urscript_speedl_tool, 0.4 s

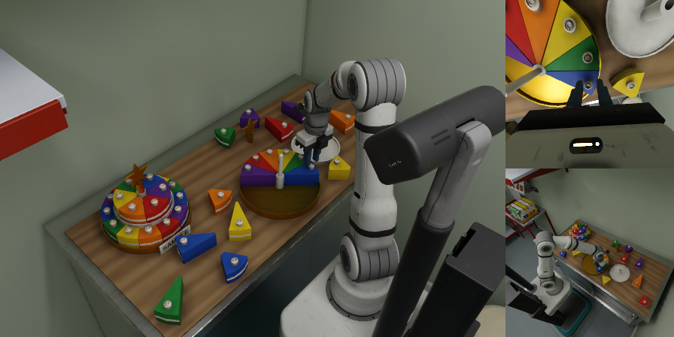R 186 938 1054, 0 100 1, 80 0 59, 26. Base. Camera 1941, 0 68 73, 100 0 0

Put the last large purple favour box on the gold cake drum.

speedl(in_tool([0.139, 0.105, -0.027, 0.00, 0.09, 0.17]), a=5)
rq_move(174)
set_base([0.000, 0.000, 0.000])
